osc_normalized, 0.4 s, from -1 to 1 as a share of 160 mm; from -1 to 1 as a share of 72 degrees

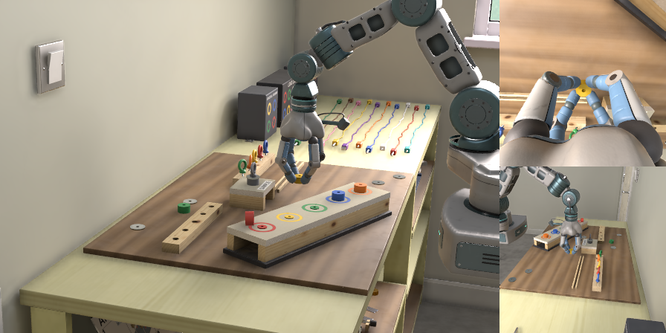R 524 -178 59, 1 0 -100, 67 74 0, 21, tips 0 -18 157, 20 0 157, 0 22 157, -20 0 157. Base. Camera 112 1625 614, 27 -92 -28, -96 -29 3

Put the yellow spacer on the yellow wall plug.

[-0.100, 0.559, 0.122, 0.001, 0.005, 0.000, 0.92, 0.000, 0.000, 0.000, 0.000, 0.000, 0.000, 0.000, 0.000, 0.000, 0.000, 0.000, 0.000, 0.000, 0.000, 0.000]
